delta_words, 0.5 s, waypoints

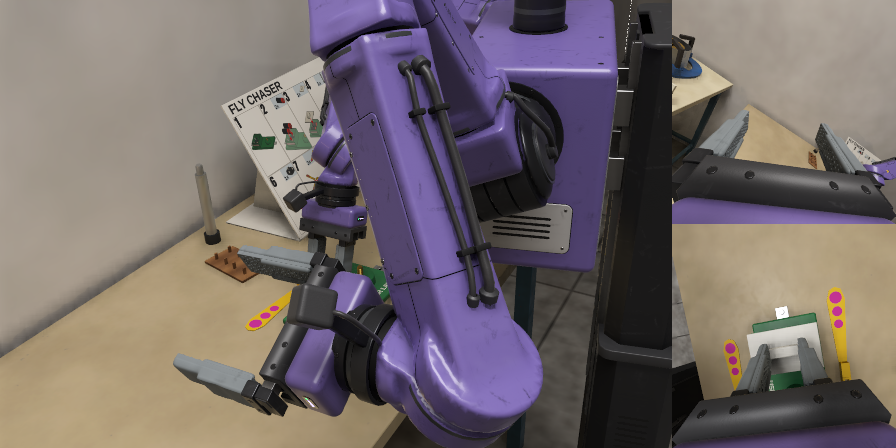R -61 594 903, -18 94 -30, -83 2 55, 39. L -114 322 449, -85 7 52, 45 -43 78, 94. Base. Camera 670, -4 48 88, 100 8 0

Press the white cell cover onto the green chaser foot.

R left 2 down 8 tipaway 1 tipright 1 close 10
